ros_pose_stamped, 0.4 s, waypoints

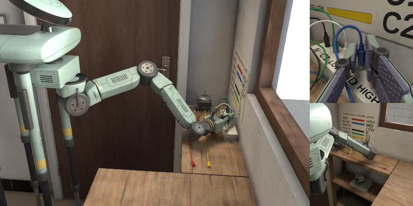R 914 231 75, 63 77 -4, 77 -63 1, 12. Base. Camera 778 -1150 769, -15 89 -42, 99 17 1
pose: {position: {x: 0.9143, y: 0.2312, z: 0.0754}, orientation: {x: -0.649, y: -0.311, z: -0.628, w: 0.295}}
gripper: {position: 0.0116}
base: {forward: 0.0000, left: 0.0000, turn_left: 0.000}

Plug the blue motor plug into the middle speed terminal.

pose: {position: {x: 0.9143, y: 0.2318, z: 0.0474}, orientation: {x: -0.654, y: -0.318, z: -0.621, w: 0.291}}
gripper: {position: 0.0000}
base: {forward: -0.0006, left: 0.0000, turn_left: 0.000}
